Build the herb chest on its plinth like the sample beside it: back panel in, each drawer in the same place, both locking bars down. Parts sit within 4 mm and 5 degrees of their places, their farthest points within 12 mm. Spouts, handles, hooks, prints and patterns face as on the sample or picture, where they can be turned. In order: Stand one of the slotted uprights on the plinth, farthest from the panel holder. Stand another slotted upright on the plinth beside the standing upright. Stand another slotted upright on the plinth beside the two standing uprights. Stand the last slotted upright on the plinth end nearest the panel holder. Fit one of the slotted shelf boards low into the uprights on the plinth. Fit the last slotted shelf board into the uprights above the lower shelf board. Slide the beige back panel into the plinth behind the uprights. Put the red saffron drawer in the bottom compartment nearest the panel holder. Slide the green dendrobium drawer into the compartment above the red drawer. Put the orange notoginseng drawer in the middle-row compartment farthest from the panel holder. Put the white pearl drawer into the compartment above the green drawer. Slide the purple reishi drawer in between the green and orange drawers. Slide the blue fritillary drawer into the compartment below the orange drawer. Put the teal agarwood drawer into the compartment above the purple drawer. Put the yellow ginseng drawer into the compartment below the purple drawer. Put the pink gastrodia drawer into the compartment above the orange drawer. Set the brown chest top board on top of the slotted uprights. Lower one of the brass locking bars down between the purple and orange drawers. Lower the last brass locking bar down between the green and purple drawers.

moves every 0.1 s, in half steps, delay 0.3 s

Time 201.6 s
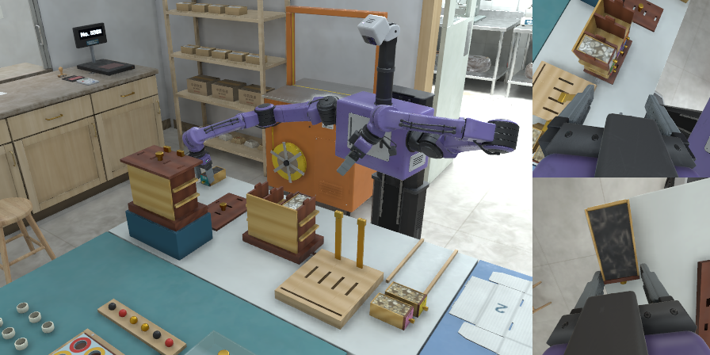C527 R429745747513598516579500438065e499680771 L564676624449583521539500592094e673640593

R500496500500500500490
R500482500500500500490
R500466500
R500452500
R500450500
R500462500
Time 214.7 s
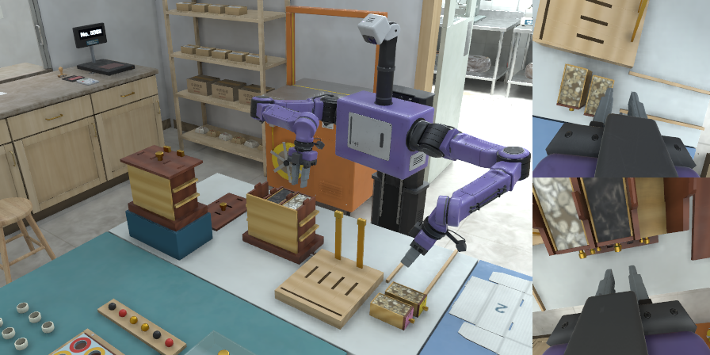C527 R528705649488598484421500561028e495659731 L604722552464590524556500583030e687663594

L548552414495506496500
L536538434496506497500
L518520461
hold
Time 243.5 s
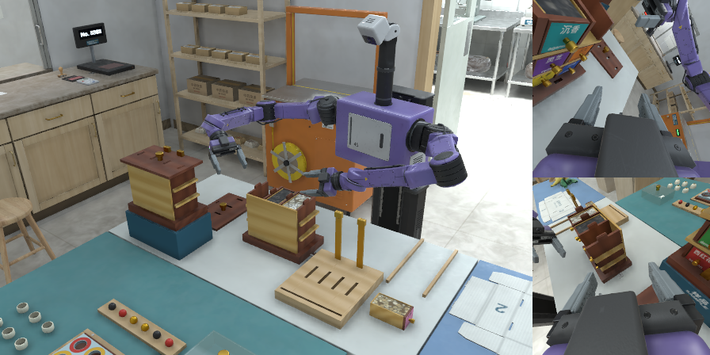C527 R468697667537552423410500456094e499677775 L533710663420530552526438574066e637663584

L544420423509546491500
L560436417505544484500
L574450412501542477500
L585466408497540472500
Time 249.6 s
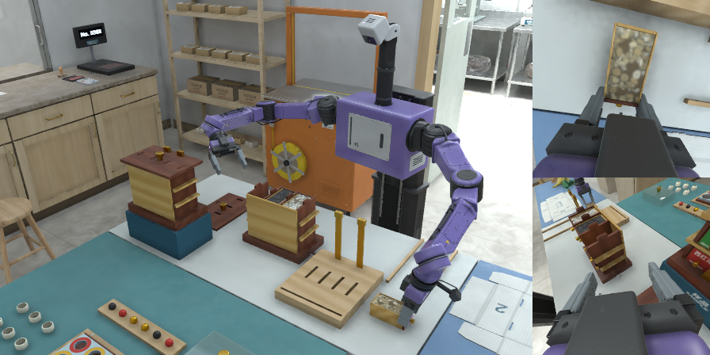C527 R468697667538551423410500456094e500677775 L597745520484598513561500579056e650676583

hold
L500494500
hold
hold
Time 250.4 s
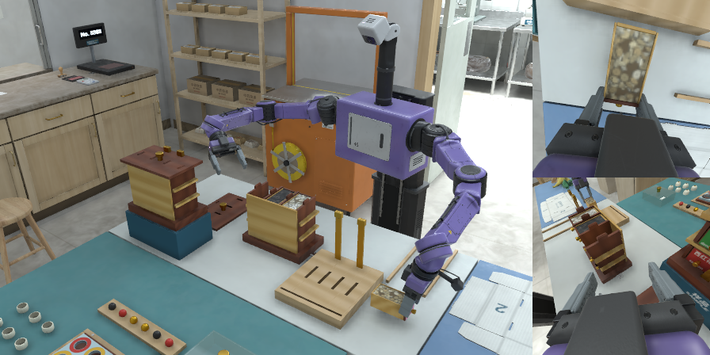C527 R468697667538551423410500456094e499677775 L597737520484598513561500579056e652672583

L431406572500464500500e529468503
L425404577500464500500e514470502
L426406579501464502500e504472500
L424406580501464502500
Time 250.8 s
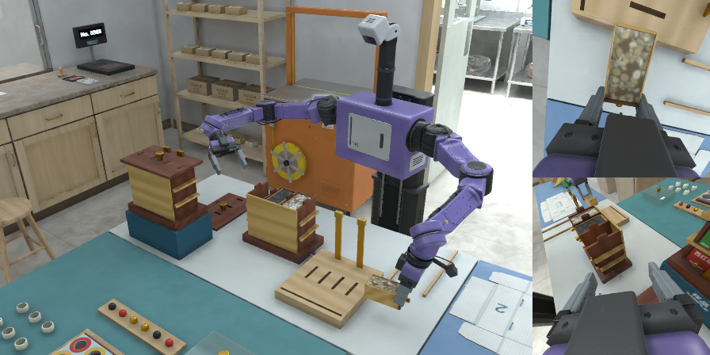C527 R468697667538551423410500456094e500677775 L592728526482598511552500586056e657669583

L426408583503464501500
L426410588503466501500
L430416595503466501500
L435422601501466502500e481464503
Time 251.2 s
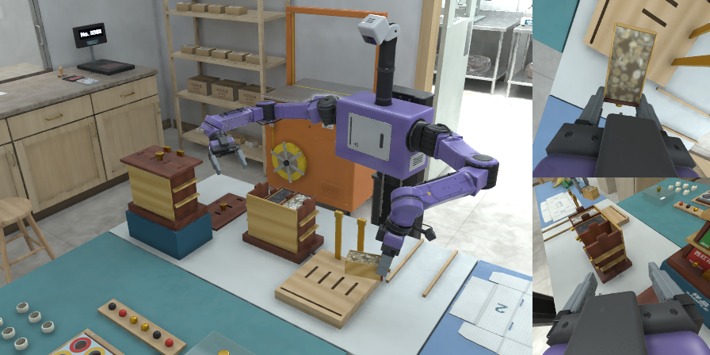C527 R467697667538551423410500456094e499677775 L579712538480598506532501595056e659663583

L442428609501468502500e479464504
L446434614501468502500e478464505
L453442622502470499500e477460508
L459450625502472499500e477462508
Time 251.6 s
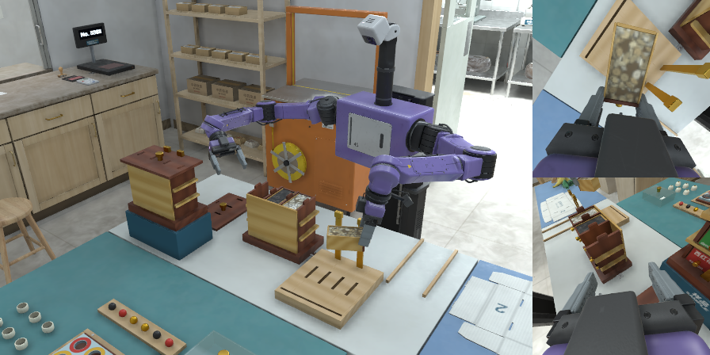C527 R467697667538551423410500456094e499677775 L567698554479598502512500599056e656656584

L465460633500474500500
L472468636501476502500
L478476640501476502500
L483482640503478501500e470458516
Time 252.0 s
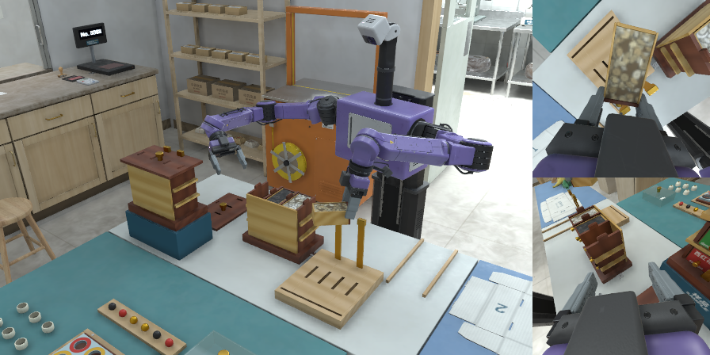C527 R468697667538551423410500456094e500677775 L559688574479598498494500600056e652650585

L483488640503478501500e462458518
L483494640502478499500e453456522
L481500641500478500500e445450529
L481504641500476500500e437448535
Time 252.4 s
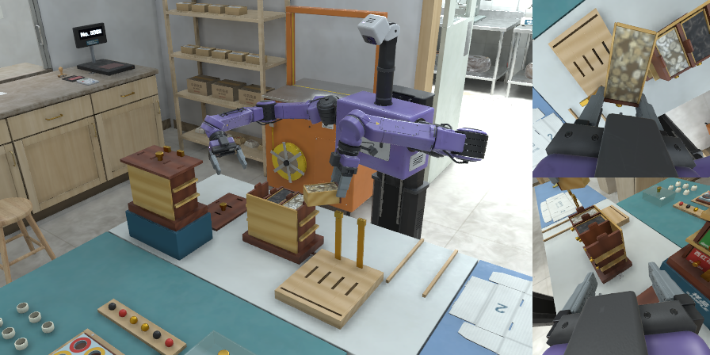C527 R468697667538551423410500456094e500677775 L554683597479598495480501598056e648642587

L479510642501476502500e431448540
L476516641501474502500e424448549
L475524639503474501500e417452557
L472530636503474501500e411456567
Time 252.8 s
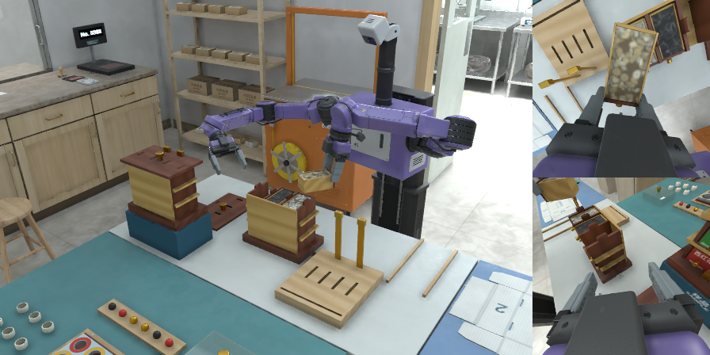C527 R468697667538551423410500456094e499677775 L551683621480598492467501594056e639634592

L468536634501472502500e408462575
L464544629501470502500e405468586
L453552622501466502500e400480595
L440560610501464502500e399494600
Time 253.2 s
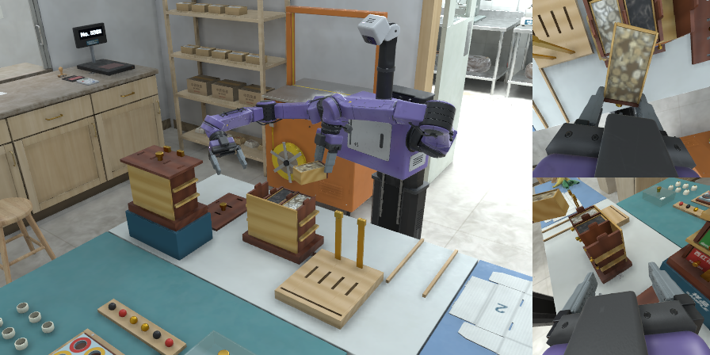C527 R468697667538551423410500456094e499677775 L547687644482598489453501588056e626626601

L423568585501460502500e399512600
L412574561502460504500e406528592
L417566532502464504500e426536570
L431550511502474504500e447534546
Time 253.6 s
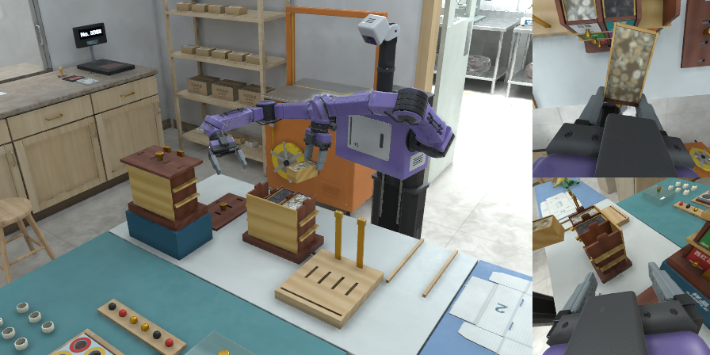C527 R468697667537551423410500456094e499677775 L540695665484598486437501578056e609621617

L459528499e471524522
L479512495501494502500
hold
hold
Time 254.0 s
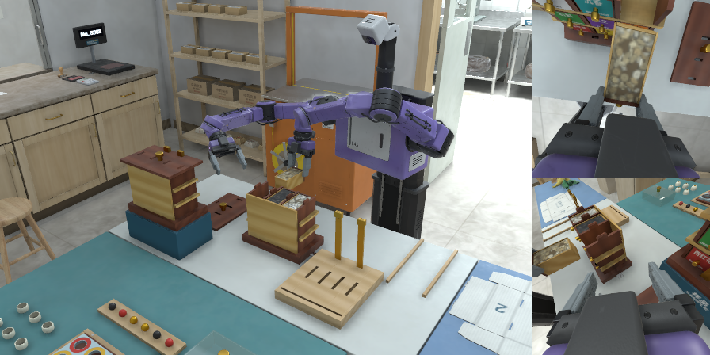C527 R467697667538551423410500456094e499677775 L527706673487598483422501563056e595626630

hold
L499498498498500501500
hold
hold
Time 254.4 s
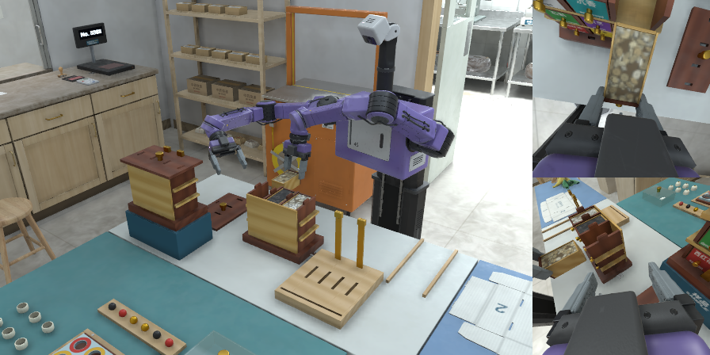C527 R467697667538551423410500456094e499677775 L524708673487598483420500561056e593628631

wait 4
L503498501
hold
hold
hold
L495502491500498500500
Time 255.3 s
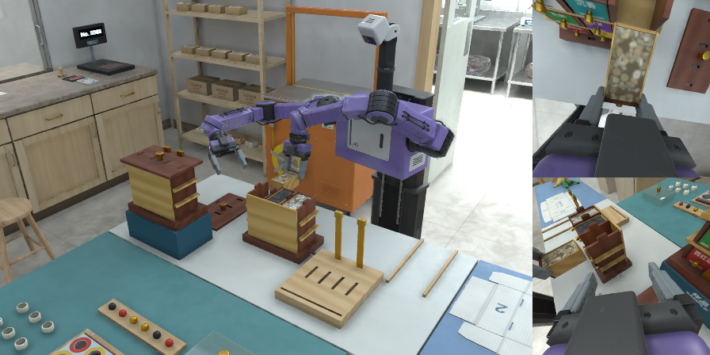C527 R467697667538551423410500456094e499677775 L524708672487598482420500561056e593628631

L489502483
L485502476
L484500477
L484500479
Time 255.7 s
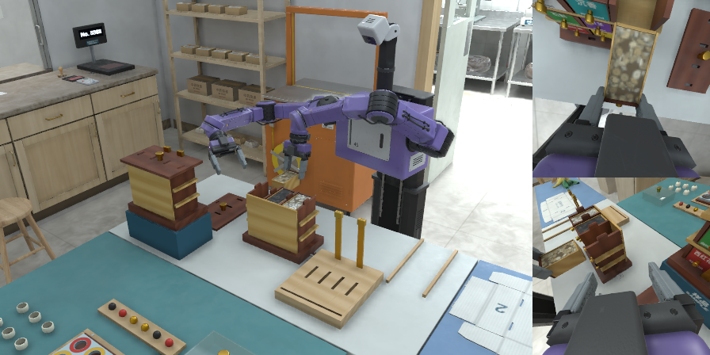C527 R467697667538551423410500456094e499677775 L524708672487598482420500560056e593628631

L485500481
hold
hold
hold
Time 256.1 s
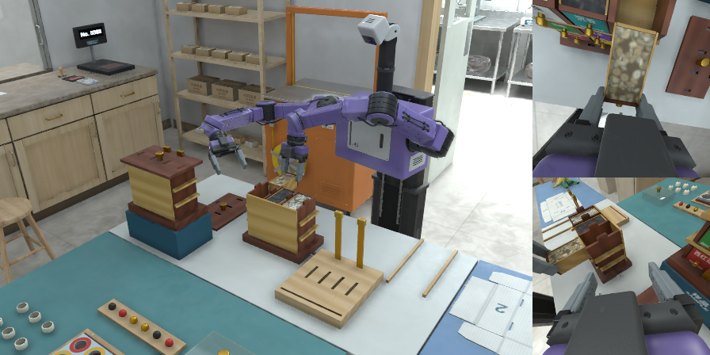C527 R467697667538551423410500456094e499677775 L521708668487598483420500560056e593629630

hold
L490498485e495510491
L476498467e494518485
L457498443
L447500428500500500500
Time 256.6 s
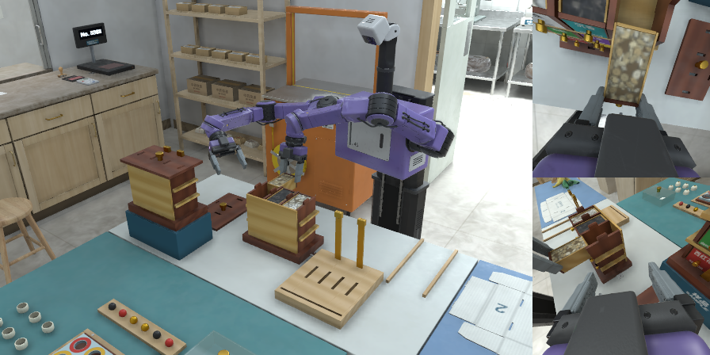C527 R467697667538551423410500456094e499677775 L520708667487598483420500560056e593629630

L449500432
L460502444
L477500469
L490500485500500500510
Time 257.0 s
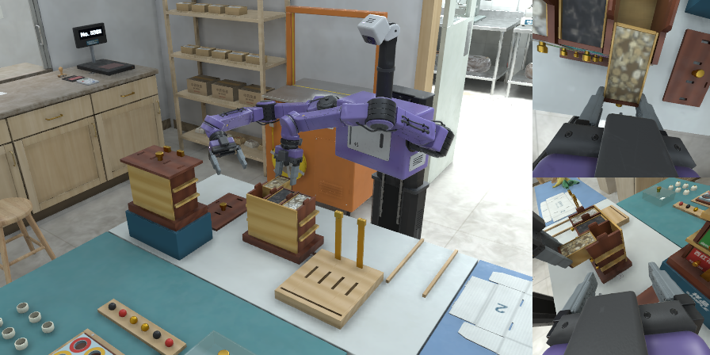C527 R467697667537551423410500456094e500677775 L515708659487598483420500560056e592633627

Le498508496
hold
hold
L501500502
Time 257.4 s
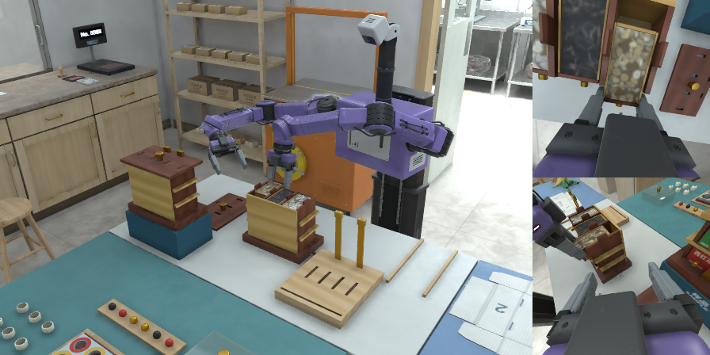C527 R467697667537551423410500456094e500677775 L509709652487598483420500560067e590636626

L509500513
L519500524
L526500534
L526500534
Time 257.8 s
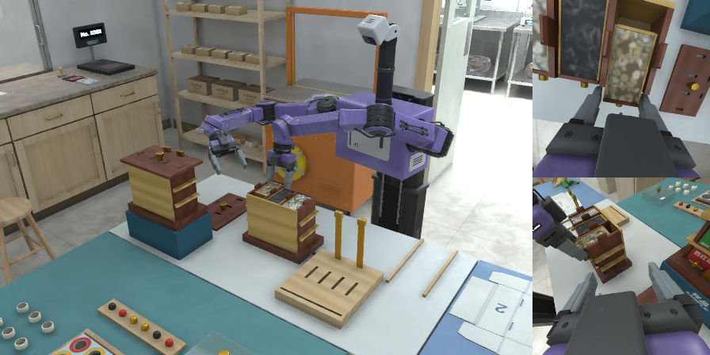C527 R467697667538551423410500456094e499677775 L509708652487598483420500560066e590636626

L519500524
L511500512
L505500504500500500500
hold
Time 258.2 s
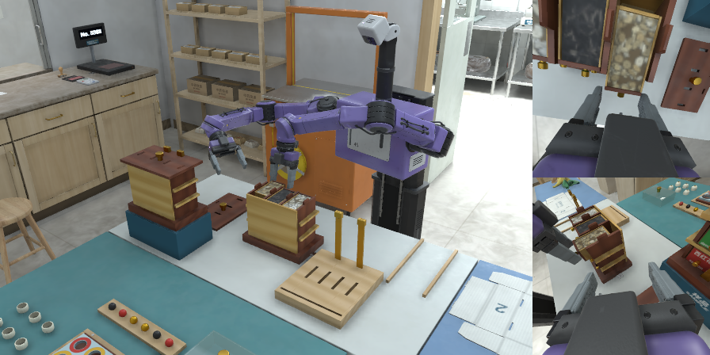C527 R468697667538551423410500456094e499677775 L513708657487598483420500560066e591634627

L500500500
L500500500500500500462
hold
hold
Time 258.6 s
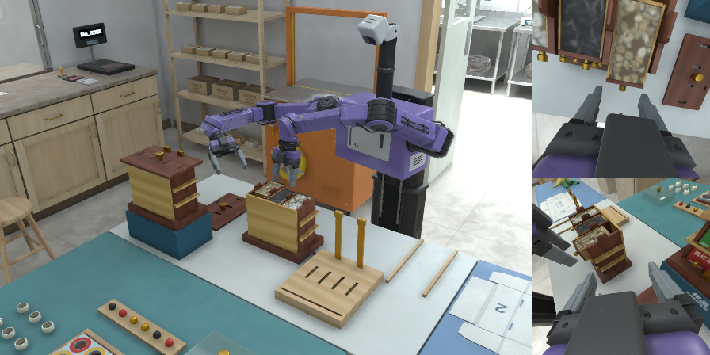C527 R467697667538551423410500456094e499677775 L514709658487598483420500560066e592633628

hold
L499500498
L494498492e496508493
L486498482
L478498471
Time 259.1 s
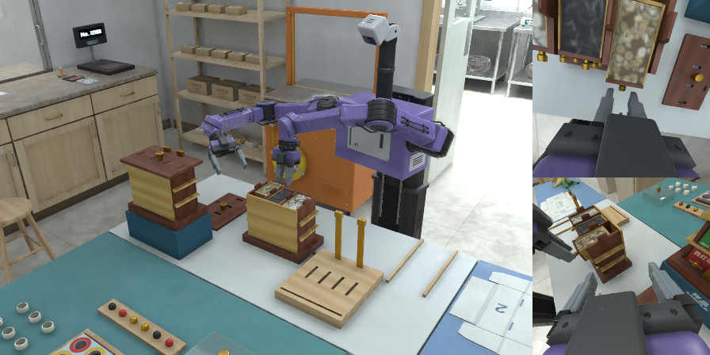C527 R467697667538551423410500456094e499677775 L514709658487598483420500560028e592633628

L474500464500502500500
L475500466
L480500474
L488500486
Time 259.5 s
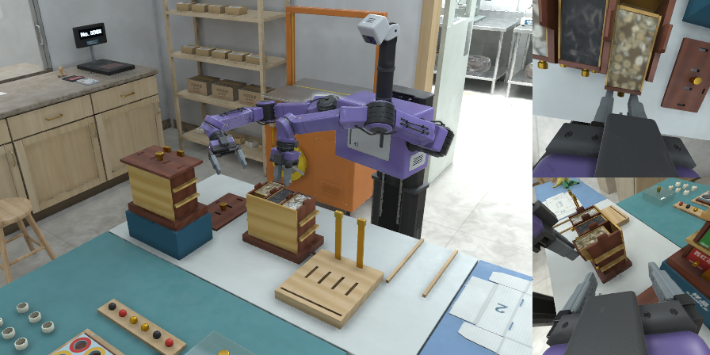C527 R467697667537551423410500456094e500677775 L512708655487598483420500560028e591634627

hold
hold
hold
R499508503505500502500 L512494514
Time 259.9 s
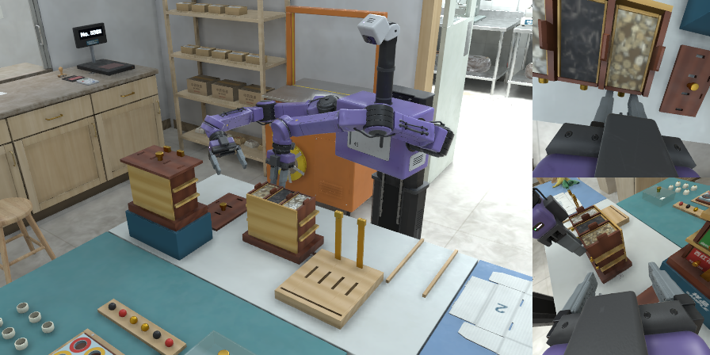C527 R467697667537551423410500456094e500677775 L508708651487598483420500561028e590636626

R495520507512500505460 L526486529e511484499
R489536513523500510460 L544476538499506503500
R483548520532502515463 L559468530497514506540
R482558523539502518500 L567458494495528512540
R482562525541502519500 L573454458494536514540e586462422
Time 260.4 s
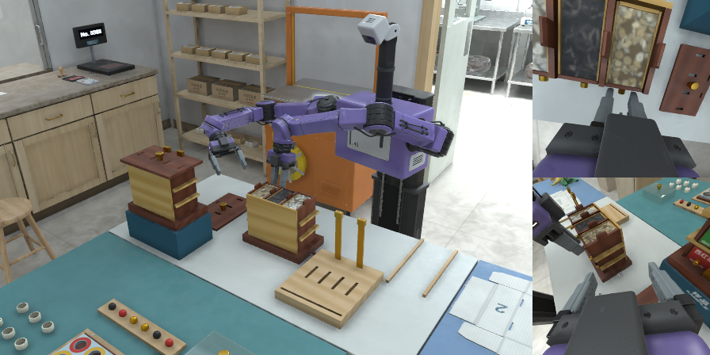C527 R467698668537553424410500456089e499677775 L510708653487598483420500561028e591635626

R481562524541502519500 L573450428494544514527e603476399
R479562524541502519500 L576452416492546515500e615492395
R478562527542502521500 L577452410492546515500e625504399
R479562529542502521500 L578452412490546516500e635516405
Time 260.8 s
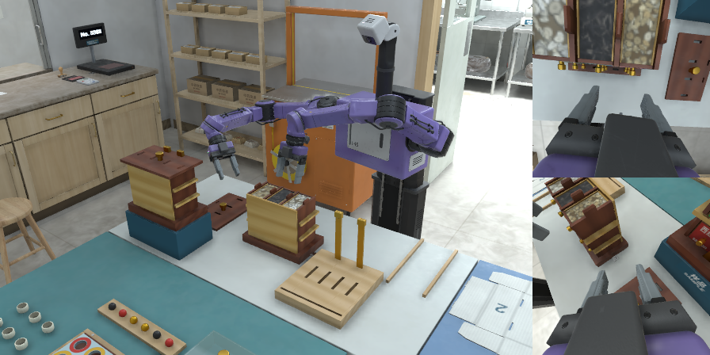C527 R464707672531570436410501457052e498676772 L520702654479596482429498570076e600628620

R479558529542502521500 L581448413490544516500e642530413
R479558529541502519500 L584448414490546516500e649542422
R479558529541502519500 L587450416492544515500e656554435
R477558530541504519500 L587450416490546516500e658566449
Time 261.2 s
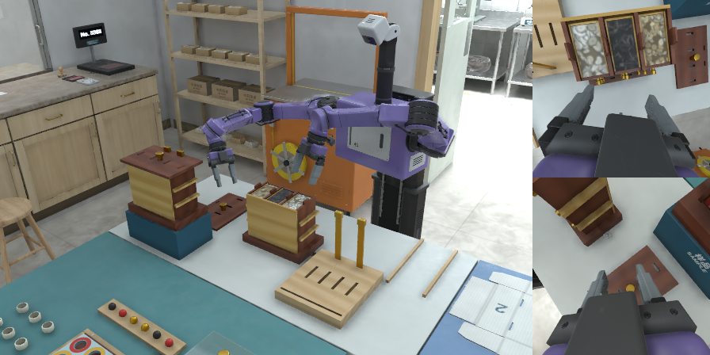C527 R461718676521587455409501458052e497675769 L533693640466593486450495587094e620628602

R479554529541502519500 L589450420490544516500e656574466
R479552529539502518500 L587450421490544516500e651578482
R483542524532502515500 L575458432493536513500e622568495
R487532518524502512500 L558470447496528509500
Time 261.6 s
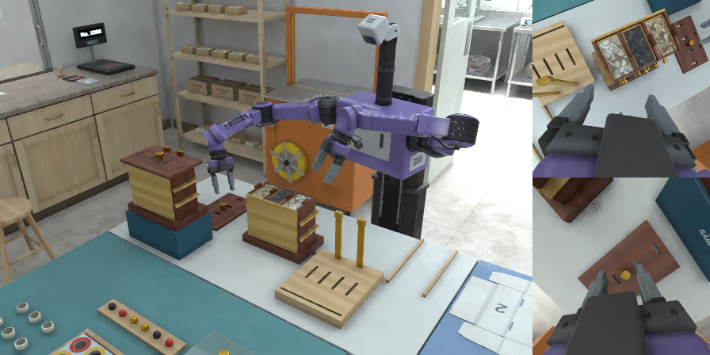C527 R457727681511597477409501459052e496675764 L547685626454588492475496597094e646636590

L533484469497516504500
R496510505506500503500
hold
hold
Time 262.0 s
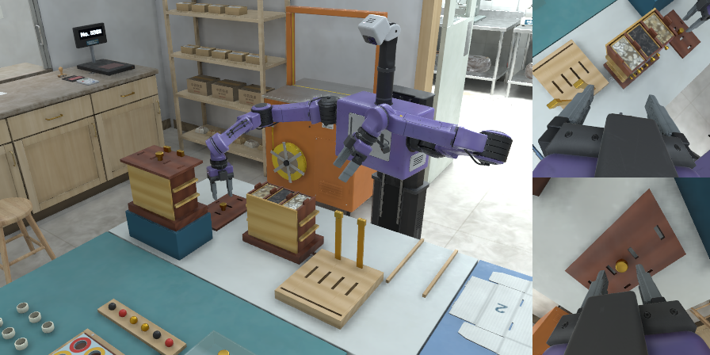C527 R454735685502600497408500461052e495676759 L560677615445583499498499600094e668647588

hold
hold
hold
hold
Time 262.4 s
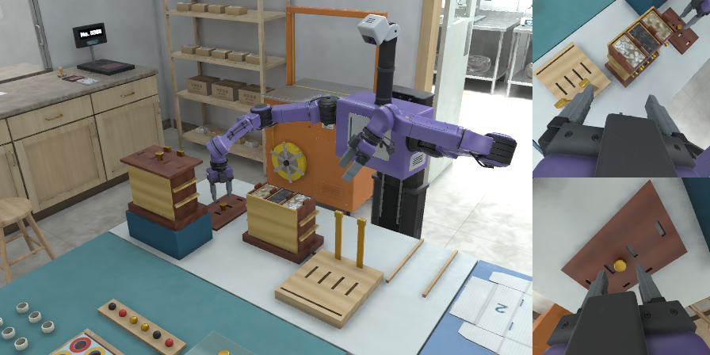C527 R453736686500600500408500461052e495676758 L562676613445583501501500600094e671649589

R500512500
R500528500
R503548501
R503560501e503526496
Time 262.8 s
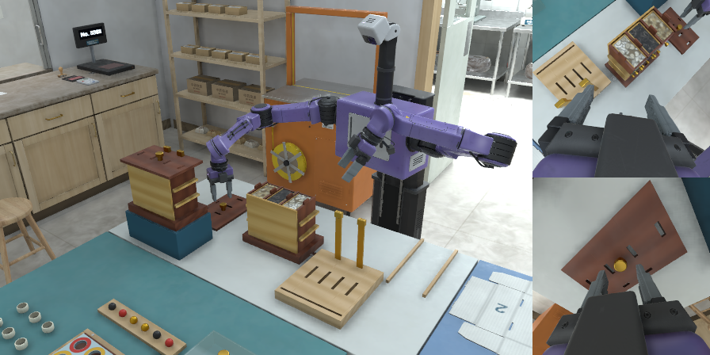C527 R453736686500600500408500461052e495676758 L562676613445583501501500600094e671649589

R503556501
R500544500
R500524500
R500512500
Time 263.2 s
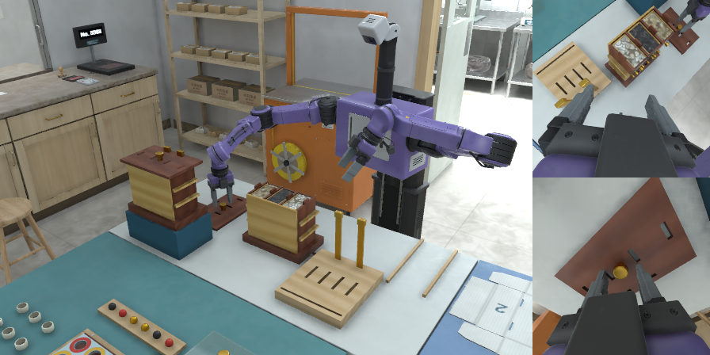C527 R454744686500600500408500461052e495678758 L562676613445583501501500600094e671649589

hold
R500500500501500502460
R500500500501500502460
R500500500500500500460
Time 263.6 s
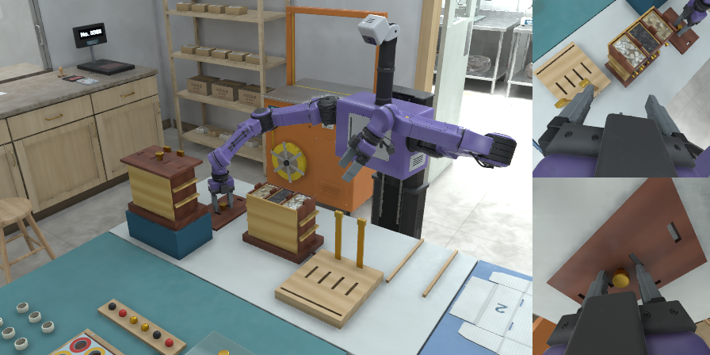C527 R454748686500600500408500461052e495681757 L562676613445583501501500600094e671649589

R500500500500500500473
R500496500
R500486500
R500472500
R500452500
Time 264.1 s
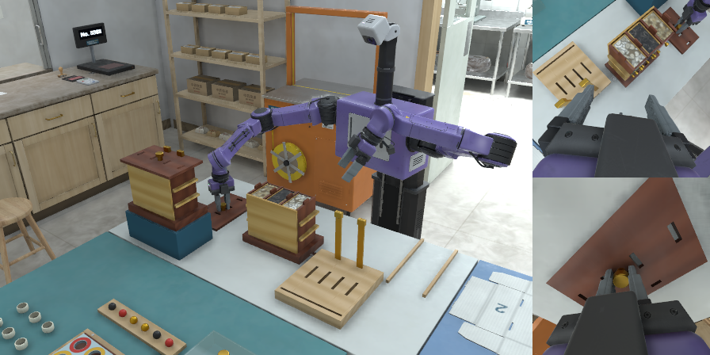C527 R454749686500600500408500461027e495681757 L562676613445583501501500600094e671649589

R502440499
R502438499
R502448499e499488503
R500466500
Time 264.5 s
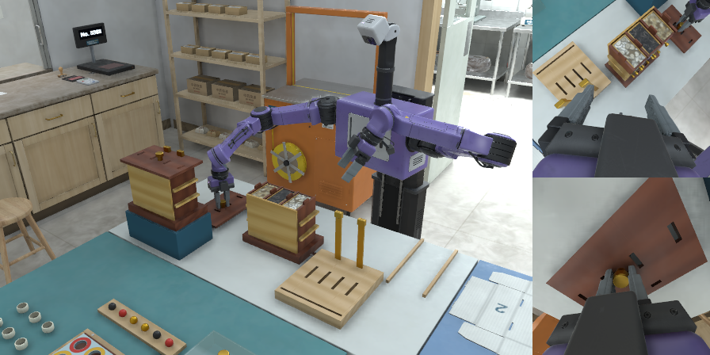C527 R453744686500600500408500461027e495679758 L562676613445583501501500600094e671649589

hold
hold
hold
R504482498500508500500
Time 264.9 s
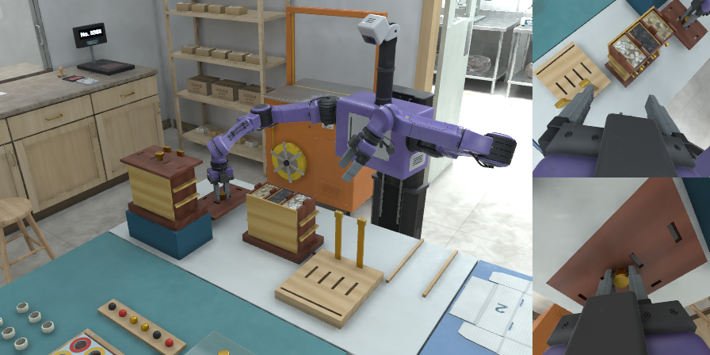C527 R453736685500600500408500461027e495677759 L562676613445583501501500600094e671649589

R507462496500516500500
R516430492500528500500
R527406486500538500500
R540388477500546500500e496456497
R550382470500548500500e498456492
